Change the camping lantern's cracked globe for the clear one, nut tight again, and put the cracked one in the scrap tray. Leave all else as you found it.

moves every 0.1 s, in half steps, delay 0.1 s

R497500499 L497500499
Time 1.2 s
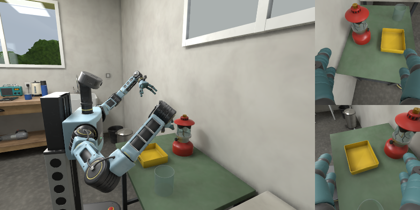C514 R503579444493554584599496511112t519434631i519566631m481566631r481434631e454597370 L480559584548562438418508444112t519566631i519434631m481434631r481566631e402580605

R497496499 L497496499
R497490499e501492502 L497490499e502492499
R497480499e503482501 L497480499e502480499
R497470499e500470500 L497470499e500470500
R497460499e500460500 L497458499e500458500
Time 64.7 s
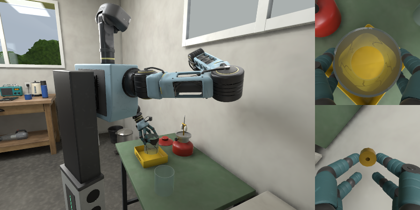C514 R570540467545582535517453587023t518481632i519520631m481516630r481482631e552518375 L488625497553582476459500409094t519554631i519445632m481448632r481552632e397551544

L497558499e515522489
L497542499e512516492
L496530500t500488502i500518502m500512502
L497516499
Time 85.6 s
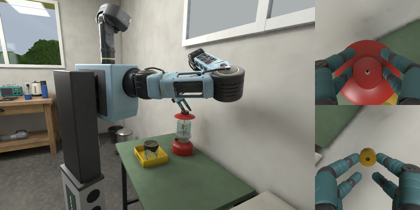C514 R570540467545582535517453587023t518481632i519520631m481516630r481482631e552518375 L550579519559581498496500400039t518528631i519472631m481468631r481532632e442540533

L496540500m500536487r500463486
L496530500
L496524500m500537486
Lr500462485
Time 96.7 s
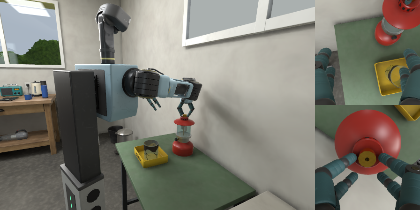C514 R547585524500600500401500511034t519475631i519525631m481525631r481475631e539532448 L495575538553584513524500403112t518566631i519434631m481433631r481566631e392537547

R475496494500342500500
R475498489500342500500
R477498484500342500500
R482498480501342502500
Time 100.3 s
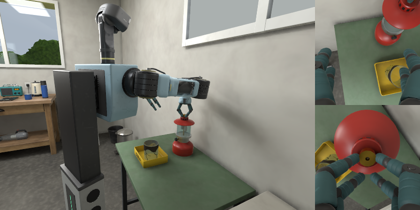C514 R545585516500600500587500451022t518481631i519519631m481513629r481487629e546530439 L495575538553584513524500403112t518566631i519434631m481433631r481566631e392537547

R482498515500658500500t500510497i499486495m500492497r500507497
R487498519500660500500t500509497i499487496m500494498r500505498
R492498521500660500500t500508498i499488496m500498499r500502499
R496498521500660500500t500507498i499489496m500501500r500499500
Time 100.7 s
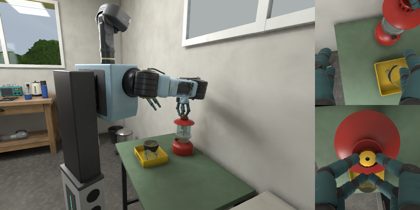C514 R543585519500600500517500401021t518482631i519519631m481507627r481492627e544531442 L495575538553584513524500403112t518566631i519434631m481433631r481566631e392537547

R503498521500658500500t500506498i499491497m500503501r500498501
R508500518499658498500t501505499i499492498m500504502r500497502
R512500517499658498500i499493498r500497502
R517500512499658498500i499492498m500502501r500498501
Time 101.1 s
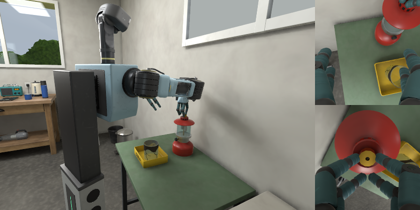C514 R544585523500600500434500425022t519481631i519519631m481510629r481490629e541531446 L495575538553584513524500403112t518566631i519434631m481433631r481566631e392537547

R519500509500658500500i499493498m500502500r500498500
R523498503502658499500t500504499i499495499m500503501r500497501
R523498498502660499500t500503499i499496499m500504501r500496501
R524500494500660500500i499496499
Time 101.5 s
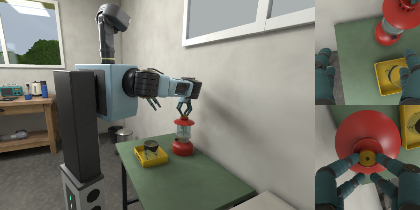C514 R548585524500600500401500515022t519481631i519519631m481513630r481486630e540531447 L495575538553584513524500403112t518566631i519434631m481433631r481566631e392537547

R521500488500660500500t500504499i499495498m500501500r500499500
R519500483500658500500t500506498i499491497m500497499r500503499e504514494
R514500478500658500500t500508497i499488495m500493497r500507497
R511500480500632500500t500504499i499494498m500497499r500503499
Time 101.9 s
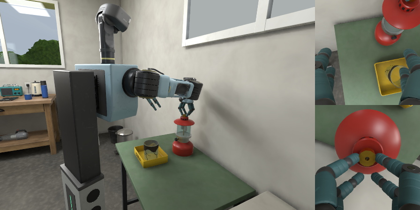C514 R551585522500600500441500580021t519481631i519519631m481512629r481488629e541533446 L495575538553584513524500403112t518566631i519434631m481433631r481566631e392537547

R504498485500584500500t500500501i500501500m500503501r500497501
R500498496500512500500t500497501i500503501m500507502r500493502
R494498507500438500500t500496500i500505501m500508502r500492502
R489498514500384500500t500494499i500506500m500510501r500490501
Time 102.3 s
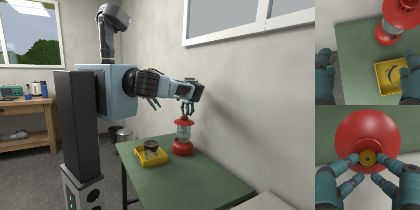C514 R551585522500600500453500589028t519478632i519522631m481517630r481483630e541534445 L495575538553584513524500403112t518566631i519434631m481433631r481566631e392537547

R483498516500356500500t500496499i500504500m500508501r500492501
R479498512500346500500m500507501r500494501
R476498506502344499500r500496501
R475496503502342499500
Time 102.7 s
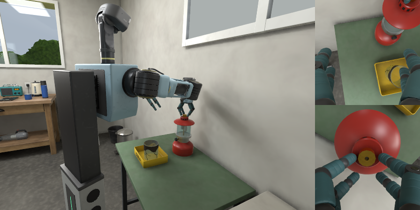C514 R548585524500600500406500534034t519475631i519525631m481524631r481477631e539532448 L495575538553584513524500403112t518566631i519434631m481433631r481566631e392537547

R476498495502342499500
R476498491500342500500r500499500
R476498487500342500500
R480498480500342500500
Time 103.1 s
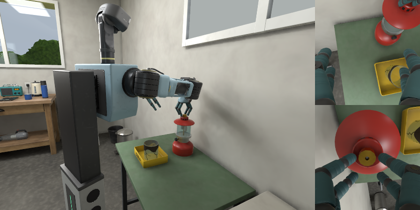C514 R545585524500600500415500448034t519475631i519525631m481525631r481475631e540531447 L495575538553584513524500403112t518566631i519434631m481433631r481566631e392537547

R483500477500342500500
R488500474500342500500
R494500472500342500500
R500498471500342500500
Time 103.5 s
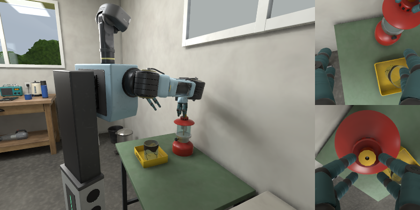C514 R542585520500600500487500401034t519475631i519525631m481525631r481475631e543531443 L495575538553584513524500403112t518566631i519434631m481433631r481566631e392537547

R506498473500342500500
R508498474498342501500
R514498478498342501500
R518498481500342500500
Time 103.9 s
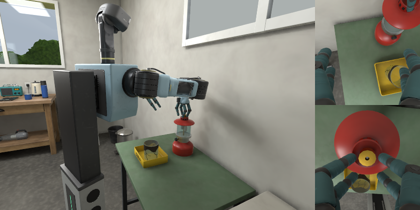C514 R544585516500600500569500427034t519475631i519525631m481525631r481475631e546530440 L495575538553584513524500403112t518566631i519434631m481433631r481566631e392537547

R522498486501342502500
R522500490501342502500
R524500496500342500500
R523500503500342500500
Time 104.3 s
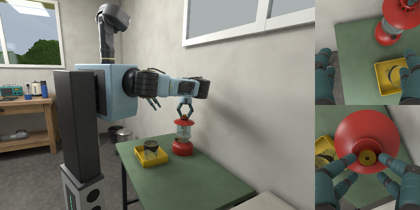C514 R547585515500600500600500507034t519475631i519525631m481525631r481475631e547529438 L495575538553584513524500403112t518566631i519434631m481433631r481566631e392537547

R521498508500342500500
R519498513500342500500t500504500i500495500m500495500r500505500
R516498517502342499500
R511498515502368499500t500504500i500495500m500495500r500505500
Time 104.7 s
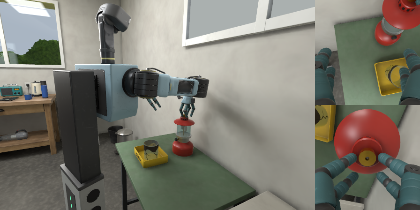C514 R551585517500600500557500582029t519478631i519522631m481522631r481478631e546528440 L495575538553584513524500403112t518566631i519434631m481433631r481566631e392537547

R504498509500416500500t500504500i500495500m500496500r500504500
R499500503500460500500t500501500i500497499m500497499r500503499
R499500498t500505499i500492498m500492498r500508498
Rt500508497i500487495m500488495r500513495
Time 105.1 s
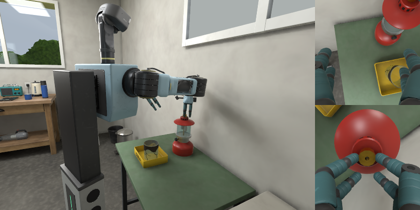C514 R552585519500600500523500597023t519480631i519519631m481515630r481484630e544528442 L495575538553584513524500403112t518566631i519434631m481433631r481566631e392537547

Rt500509497i500485495m500487495r500513495
R498498495500508500500t500510497i500484494m500490496r500510496
R497498488500550500500
R492498482500598500500m500497499r500503499
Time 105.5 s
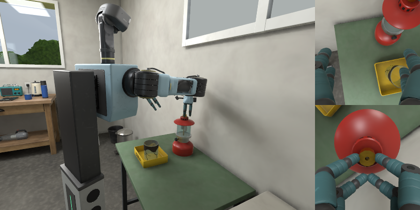C514 R551585518500600500536500593021t519481630i519518631m481506627r481493627e545528442 L495575538553584513524500403112t518566631i519434631m481433631r481566631e392537547

R488498479500634500500
R482498480500650500500
R479498483500656500500
R477498488500658500500
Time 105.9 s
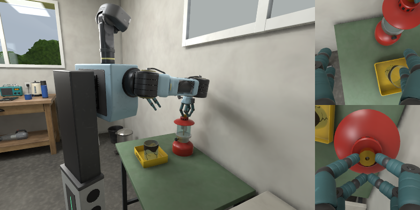C514 R549585516500600500588500547021t519481630i519519631m481507627r481493627e547529439 L495575538553584513524500403112t518566631i519434631m481433631r481566631e391537547

R475498494500660500500
R475498498500660500500
R476498504500660500500
R477498508500658500500
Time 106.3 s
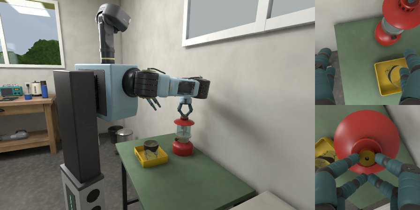C514 R545585516500600500587500450021t519481631i519518631m481507627r481493627e547530438 L495575538553584513524500403112t518566631i519434631m481433631r481566631e392537547

R480498514500658500500
R484498518500658500500
R489498520500658500500t500509497i500486495
R495498522500660500500
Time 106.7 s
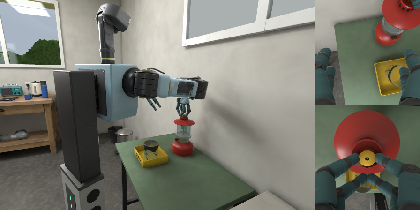C514 R543585518500600500527500404021t519481630i519518631m481507627r481493627e545531441 L495575538553584513524500403112t518566631i519434631m481433631r481566631e392537547

R501498522500660500500
R505500520499658498500
R510500517499658498500
R516498515499658498500
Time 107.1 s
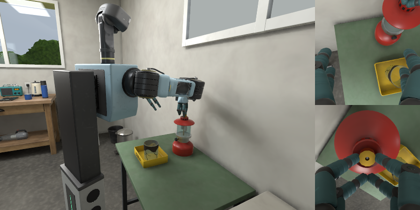C514 R544585523500600500433499425021t518481630i519518631m481507627r481493627e542531445 L495575538553584513524500403112t518566631i519434631m481433631r481566631e392537547

R518498511502658499500
R522498505502658499500
R522498501500658500500
R524498496500658500500
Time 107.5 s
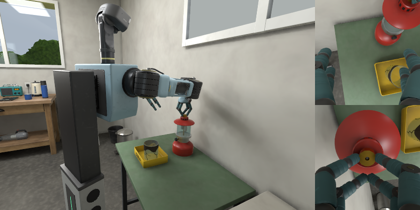C514 R547585524500600500400500505021t518481630i519518631m481507627r481493627e540531447 L495575538553584513524500403112t518566631i519434631m481433631r481566631e392537547

R522498490500658500500e498510501
R521498484499658498500e502512495
R518498481500660500500
R514498478500652500500t500507498i500489496m500498499r500502499
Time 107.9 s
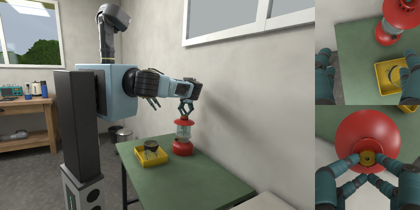C514 R551585522500600500441500581021t518481630i519518631m481507627r481493627e540533446 L495575538553584513524500403112t518566631i519434631m481433631r481566631e391537547

R507498481500610500500t500502499i500496499m500499500r500501500
R502498490500552500500t500499500i500501500m500501500r500499500
R498498501500472500500t500497500i500503500m500503500r500497500
R492498510500408500500t500495500i500505500m500505500r500495500
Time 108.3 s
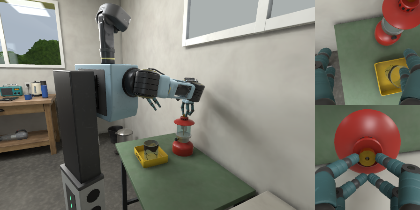C514 R551585521500600500461500592026t518479631i519521631m481508627r481491627e542534445 L495575538553584513524500403112t518566631i519434631m481433631r481566631e391537547

R487498515500366500500t500493500i500506499m500512502r500488502
R480498514500350500500t500497500i500504500m500513503r500487503
R478498510500344500500i500502500m500512503r500488503
R476498504500342500500
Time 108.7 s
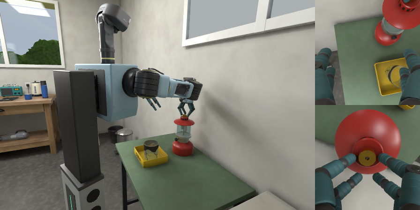C514 R549585524500600500410500544035t518474631i519525631m481520629r481480630e540532447 L495575538553584513524500403112t518566631i519434631m481433631r481566631e392537547

R476498500502342499500m500505501
R475498494500342500500m500503501r500497501
R475498489500342500500
R477498484500342500500
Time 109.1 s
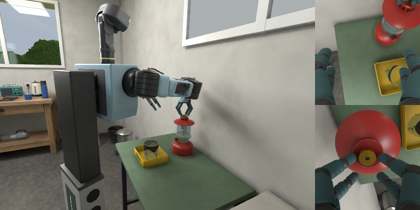C514 R545585524500600500414500448035t518475631i519525631m481525631r481475631e540531447 L495575538553584513524500403112t518566631i519434631m481433631r481566631e392537547

R482498480501342502500
R487498475501342502500
R490500474500342500500
R496500471500342500500
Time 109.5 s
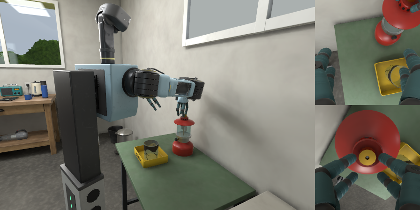C514 R543585521500600500476500403035t518475631i519525631m481525631r481475631e543531444 L495575538553584513524500403112t518566631i519434631m481433631r481566631e392537547

R500500471500342500500
R507498473500342500500
R513498475500342500500
R517498479500342500500
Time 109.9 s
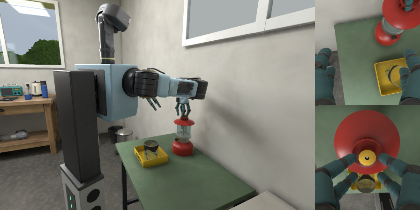C514 R544585516500600500568500427035t518475631i519525631m481525631r481475631e546530440 L495575538553584513524500403112t518566631i519434631m481433631r481566631e392537547

R521498484500342500500
R522500490500342500500
R524500494500342500500
R523500498500342500500
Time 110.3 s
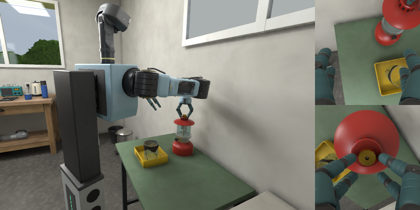C514 R547585515500600500600500507035t518475631i519525631m481525631r481475631e547529438 L495575538553584513524500403112t518566631i519434631m481433631r481566631e392537547

R523498503500342500500
R520498511500342500500t500504500i500495500m500495500r500505500
R517498514500342500500
R512498517500350500500t500504500r500505500
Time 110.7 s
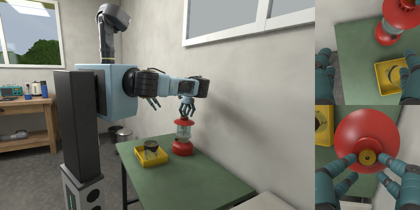C514 R551585517500600500566500575029t518478631i519523631m481522631r481478631e546528440 L495575538553584513524500403112t518566631i519434631m481433631r481566631e392537547

R508498512500392500500t500504500i500496500m500496500r500504500
R502498505500438500500t500502500i500499500m500499500r500501500
Rt500502500i500495499m500495499r500505499
Rt500506498i500489496m500490496r500510496
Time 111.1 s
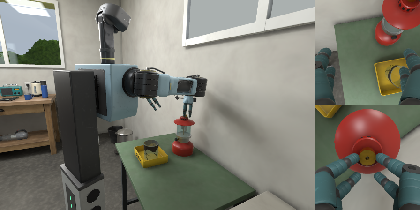C514 R552585518500600500524500597025t518480631i519521631m481518631r481482631e545528442 L495575538553584513524500403112t518566631i519434631m481433631r481566631e392537547

Rt500509497i500485495m500486495r500514495
hold
R497498493500528500500t500509497i500485495m500493498r500508497
R493498485500574500500i500485495r500504499
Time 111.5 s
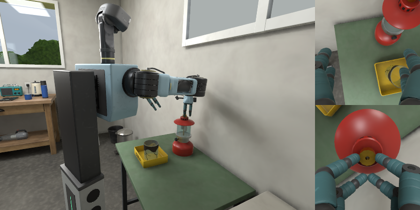C514 R552585518500600500526500597022t518481630i519519631m481507627r481493627e545528442 L495575538553584513524500403112t518566631i519434631m481433631r481566631e392537547

R489498481500618500500
R484498479500644500500
R480498480500654500500
R476498487500658500500
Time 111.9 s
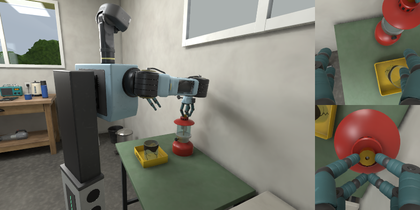C514 R550585516500600500583500556022t518481630i519519631m481507627r481494627e547529439 L495575538553584513524500403112t518566631i519434631m481433631r481566631e391537547

R474498492500660500500
R474498496500660500500
R475498503500660500500
R475500507500658500500
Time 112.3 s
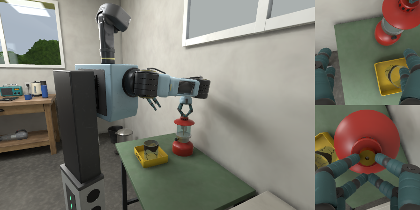C514 R545585515500600500592500460022t518481630i519519631m481507627r481494627e547529438 L495575538553584513524500403112t518566631i519434631m481433631r481566631e392537547

R479500512500658500500
R483498516500658500500
R487498519500658500500
R492498521500658500500
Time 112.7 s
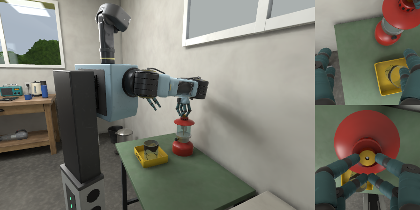C514 R543585518500600500527500404022t518481630i519519631m481507627r481494627e545530441 L495575538553584513524500403112t518566631i519434631m481433631r481566631e392537547

R497498523500658500500
R504498523500660500500
R509500520499660498500
R515500518499658498500
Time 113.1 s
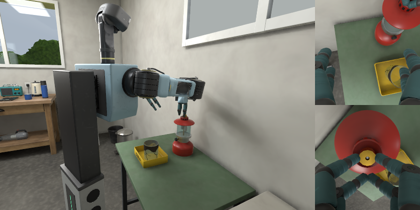C514 R543585522500600500441500419022t518481630i519519631m481507627r481494627e542531445 L495575538553584513524500403112t518566631i519434631m481433631r481566631e392537547

R519500513499658498500
R521498508502658499500
R523498503502658499500
R523498498500658500500
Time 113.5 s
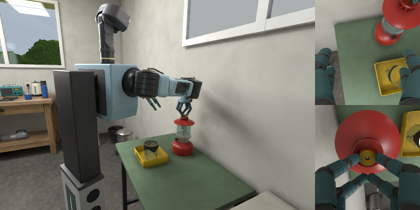C514 R546585524500600500401500483022t518481630i519519631m481507627r481494627e540531447 L495575538553584513524500403112t518566631i519434631m481433631r481566631e392537547

R524498494500658500500e495510502
R523500487500658500500
R520500482499658498500
R516498477500658500500
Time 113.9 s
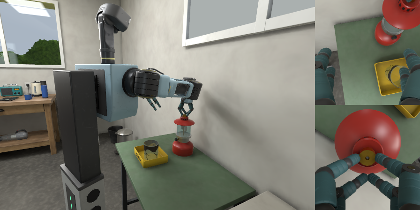C514 R550585523500600500433500574022t518481630i519519631m481507627r481494627e540533447 L495575538553584513524500403112t518566631i519434631m481433631r481566631e392537547

R510498478500632500500t500504499i500492498m500499500r500501500
R506498484500584500500t500501500i500501500m500499500r500499500
R500498496500512500500t500498500i500502500m500502500r500498500
R494498507500440500500t500496500i500504500m500504500r500496500
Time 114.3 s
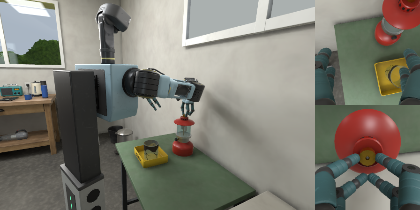C514 R552585521500600500471500596024t518480630i519521631m481508627r481492628e542534444 L495575538553584513524500403112t518566631i519434631m481433631r481566631e392537547

R489498514500384500500t500493500i500505500m500511502r500489502
R482500515500356500500i500505500m500513503r500487503
R479500512500346500500t500498501i500502500m500512503r500488503
R477498508500344500500m500508502r500491502
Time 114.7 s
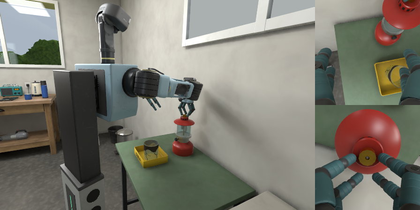C514 R550585524500600500416500554036t518474631i519526631m481519630r481481630e540532447 L495575538553584513524500403112t518566631i519434631m481433631r481566631e392537547

R475496503502342499500m500505501
R474498496502342499500
R474498492500342500500m500502500r500498500
R476500487500342500500
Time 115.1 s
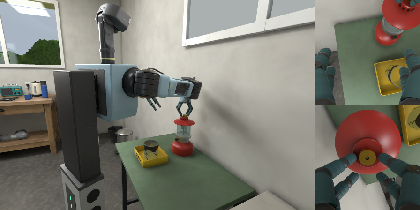C514 R546585524500600500405500469035t518475631i519525631m481524631r481476631e540531447 L495575538553584513524500403112t518566631i519434631m481433631r481566631e392537547

R481498482500342500500
R483498477501342502500
R488498474500342500500
R494500472500342500500
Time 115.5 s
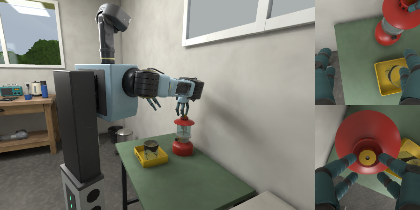C514 R543585521500600500475500403035t518475631i519525631m481525631r481475631e543531444 L495575538553584513524500403112t518566631i519434631m481433631r481566631e392537547

R498500472500342500500
R505498472500342500500
R508498474500342500500
R514498478500342500500
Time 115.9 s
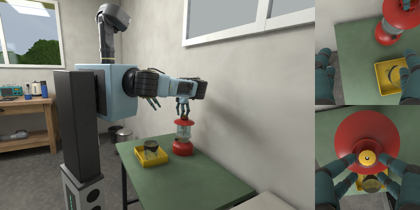C514 R543585517500600500559500420034t518475631i519525631m481525631r481475631e546530440 L495575538553584513524500403112t518566631i519434631m481433631r481566631e392537547

R518498481500342500500
R522500486500342500500
R522500490500342500500
R524500496500342500500
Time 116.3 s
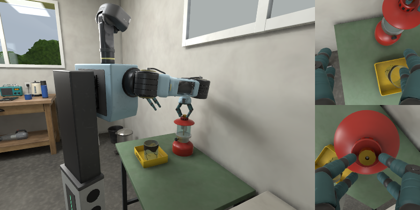C514 R546585515500600500599500484034t518475631i519525631m481525631r481475631e547529438 L495575538553584513524500403112t518566631i519434631m481433631r481566631e392537547

R523498503500342500500
R523498507500342500500
R519498513500342500500t500506500i500495500m500496500r500504500
R516498515500342500500
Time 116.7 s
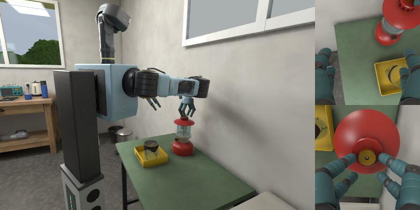C514 R551585517500600500567500575030t518478631i519523631m481523631r481477631e546528439 L495575538553584513524500403112t518566631i519434631m481433631r481566631e392537547

R509498516500368500500t500506500i500495500m500496500r500504500
R504498509500414500500i500495500m500496500r500504500
Rt500503499i500498500m500499500r500502500
Rt500506497i500493497m500494498r500506498
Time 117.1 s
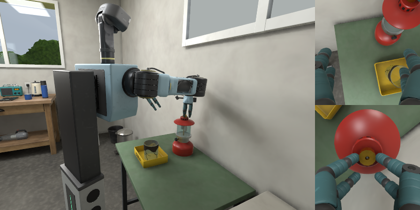C514 R551585519500600500525500597025t518480632i519521631m481520631r481480631e544528442 L495575538553584513524500403112t518566631i519434631m481433631r481566631e392537547

Rt500510496i500487495m500489496r500511496
Rt500511497i500485495m500488496r500512496
R500498496502508499500t500511496i500485494m500490496r500510496
R498498490500550500500i500484494
